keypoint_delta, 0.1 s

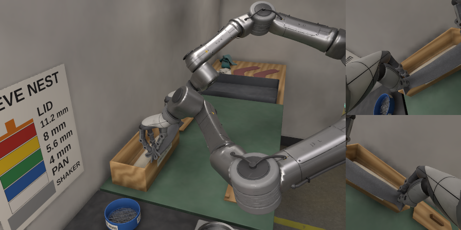R -6 553 1062, -8 100 4, -94 -9 34, 4, tips 16 34 135, 26 52 135, 10 56 137, -12 52 132. L -78 553 866, -8 100 3, 94 9 -34, 2, tips 16 -36 135, 27 -53 135, 3 -55 137, -11 -51 131. Base. Camera 710, -1 45 89, 100 2 0

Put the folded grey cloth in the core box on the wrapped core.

R472501512496499502505500499t505540482i494481491m496485492r500499500 L472500513496500501505500498t505463484i493519491m502513493r500499501 B500500500
